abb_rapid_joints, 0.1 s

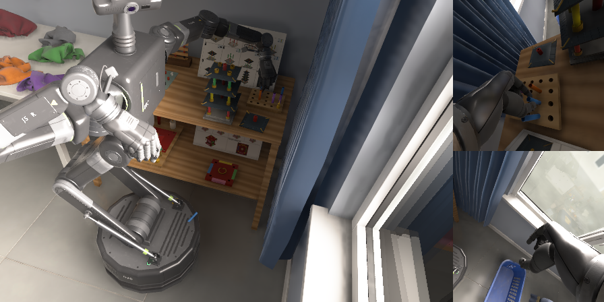R joints 77 120 -22 140 121 -82 29, 206 -335 1161, 1 0 -100, 100 8 1, 23, tips 15 20 125, 15 73 125, 7 44 74, -10 40 66, -22 39 59. L joints 67 76 -83 53 136 -73 -98, 404 578 830, 1 0 -100, -49 87 0, 3, tips 15 -33 125, 16 -58 126, 6 -43 74, -10 -40 66, -22 -39 59. Torso joints 280. Base. Camera 500 -852 1757, -12 70 -70, 97 24 8
T_ROB_R: MoveAbsJ [76.8,119.7,-22.2,140.4,121.0,-81.5,29.4], vmax, fine, tool0;
T_ROB_R: g_MoveTo 23.3;
T_ROB_R: Set_thumb [14.7,20.1,124.8];
T_ROB_R: Set_index [15.2,73.3,125.5];
T_ROB_R: Set_middle [6.6,43.6,74.0];
T_ROB_R: Set_ring [-10.2,40.1,65.7];
T_ROB_R: Set_little [-21.6,39.2,59.3];
T_ROB_L: MoveAbsJ [67.2,76.0,-83.4,52.5,135.5,-72.8,-98.2], vmax, fine, tool0;
T_ROB_L: g_MoveTo 2.5;
T_ROB_L: Set_thumb [15.4,-33.2,124.6];
T_ROB_L: Set_index [15.8,-57.9,125.7];
T_ROB_L: Set_middle [6.3,-43.5,73.9];
T_ROB_L: Set_ring [-9.8,-40.2,65.9];
T_ROB_L: Set_little [-21.6,-38.7,59.3];
Set_torso [279.7];
Set_base [0.0,0.0,0.0];

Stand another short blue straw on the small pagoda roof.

T_ROB_R: Set_thumb [14.6,20.2,124.8];
T_ROB_R: Set_index [15.1,73.7,125.4];
T_ROB_R: Set_middle [6.6,43.6,74.1];
T_ROB_R: Set_ring [-10.3,40.0,65.7];
T_ROB_R: Set_little [-21.3,39.2,59.3];
T_ROB_L: MoveAbsJ [68.1,76.6,-83.0,53.2,134.7,-73.6,-97.3], vmax, fine, tool0;
T_ROB_L: g_MoveTo 0.0;
T_ROB_L: Set_thumb [15.4,-36.1,123.1];
T_ROB_L: Set_index [16.4,-53.9,124.2];
T_ROB_L: Set_middle [6.3,-43.5,73.4];
T_ROB_L: Set_ring [-9.9,-40.1,65.9];
T_ROB_L: Set_little [-21.2,-38.6,58.8];
Set_base [0.2,-0.1,0.0];
